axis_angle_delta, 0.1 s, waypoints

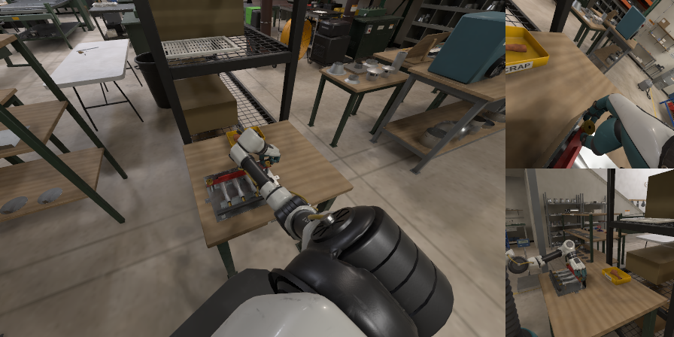R 448 -514 72, 0 0 -100, -12 -99 0, 22, tips 15 29 124, 24 65 125, 6 68 126, -10 40 66, -22 39 59. Base. Head -42 47. Camera 51 -59 682, 50 -46 -73, -67 -74 0

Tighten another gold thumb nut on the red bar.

position: 0.0 0.0 0.0; gripper: 0.5; thumb: 0.2 1.6 -0.5; index: -0.2 -1.3 -0.3; middle: 0.0 -1.1 -0.4; ring: 0.0 0.0 -0.2; little: 0.1 0.0 -0.2
base: 0.0 0.0 0.0
